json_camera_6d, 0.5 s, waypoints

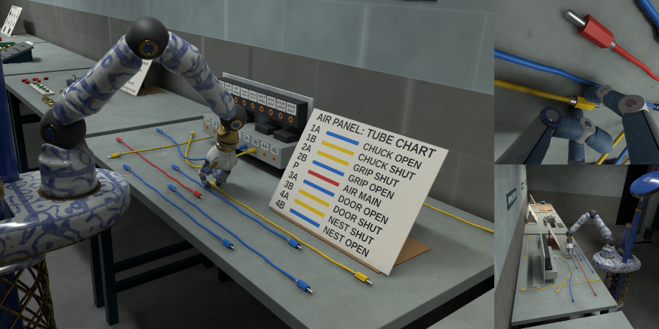R -97 61 1509, -24 76 61, -53 -63 57, 28, tips 0 28 103, 16 9 147, -17 9 146. Base. Camera 609, 2 -93 -36
{"arm": {"position": [-0.097, 0.061, 1.509], "rotation": [-0.813, 0.192, -0.550, -0.533, -0.627, 0.568], "gripper": 0.028, "thumb": [0.000, 0.028, 0.103], "index": [0.016, 0.009, 0.147], "middle": [-0.017, 0.009, 0.146]}, "base": [0.000, 0.000, 0.000]}

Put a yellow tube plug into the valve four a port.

{"arm": {"position": [-0.097, 0.061, 1.509], "rotation": [-0.813, 0.191, -0.551, -0.533, -0.627, 0.568], "gripper": 0.003, "thumb": [0.000, 0.028, 0.102], "index": [-0.007, -0.003, 0.134], "middle": [0.007, -0.003, 0.134]}, "base": [0.000, 0.000, 0.000]}
